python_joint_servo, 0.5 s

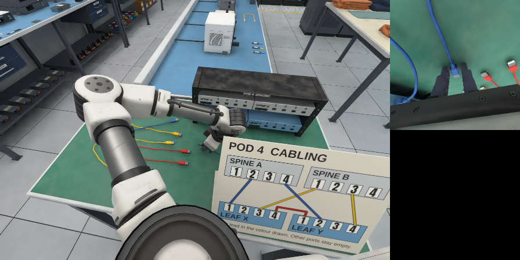R joints -29 102 108 127 -74 -89 -145, 631 -127 15, 29 30 -91, -72 69 0, 24. Torso joints 684. Base. Head -10 50. Camera 245 -13 591, 63 -11 -77, -18 -98 0
arm.servo_j([-0.507, 1.783, 1.881, 2.214, -1.297, -1.549, -2.535])
arm.gripper.move(0.024)
torso.move(0.684)
base.move(0.000, 0.000, 0.000)
head.move(-0.177, 0.872)

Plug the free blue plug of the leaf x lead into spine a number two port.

arm.servo_j([-0.511, 1.793, 1.864, 2.216, -1.312, -1.551, -2.520])
arm.gripper.move(0.000)
